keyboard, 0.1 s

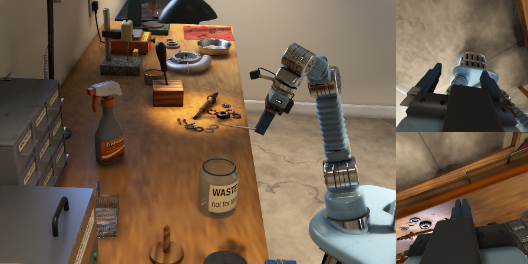R 205 650 1294, -38 92 -7, -13 -13 -98, 4. L 558 671 969, 0 100 0, -69 0 72, 94. Camera 1603, 2 46 89, 100 -4 0

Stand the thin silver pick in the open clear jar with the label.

R> a2 r13 s10 k6 e5 j1
